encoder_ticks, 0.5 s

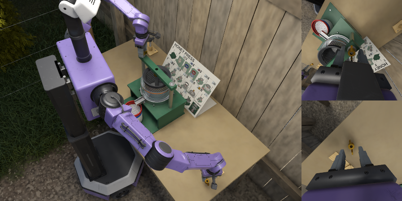R joints 74 77 67 72 -64 -61 -62, 417 -588 60, 1 0 -100, -94 34 -1, 42. L joints 129 43 64 124 87 92 -3, 387 120 370, 0 0 -100, 73 68 0, 42. Torso joints 770. Base. Camera -50 -888 1394, 26 54 -80, 89 -45 -1
2892,2923,2806,2863,1325,1357,1343,42,3511,2535,2779,3454,3037,3098,2014,42,770,0,0,2048

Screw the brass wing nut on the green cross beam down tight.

2892,2922,2806,2861,1326,1357,1342,42,3510,2533,2779,3453,3037,3097,2015,66,770,0,0,2048
